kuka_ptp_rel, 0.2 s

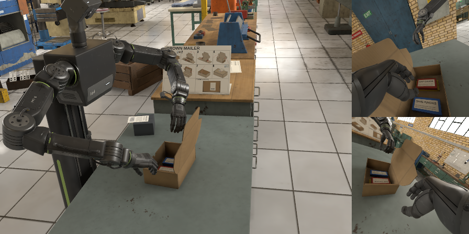R joints 53 74 -76 103 121 -37 -45, 456 -254 178, -8 30 -95, 65 74 18, 26, tips 12 20 105, 18 59 105, 3 59 105, -11 59 102, -23 61 92. L joints 57 57 -83 114 92 -30 -8, 419 81 179, -18 -35 -92, -57 80 -20, 21, tips 13 -23 104, 17 -56 105, 3 -58 105, -10 -59 102, -23 -61 92. Torso joints 830. Base. Camera 1020 -1177 900, -38 82 -43, 92 39 -6

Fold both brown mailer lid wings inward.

R: PTP_REL {A1 -0.28, A2 -2.08, A3 0.31, A4 -2.60, A5 2.74, A6 0.80, A7 4.18}
R: GRIP(25.9)
L: PTP_REL {A1 -4.38, A2 6.03, A3 2.94, A4 0.66, A5 9.04, A6 3.12, A7 -5.14}
L: GRIP(25.6)
L: SET_thumb({thumb_x -0.5, thumb_y 3.5, thumb_z 1.3})
L: SET_index({index_x 0.0, index_y -3.1, index_z 0.5})
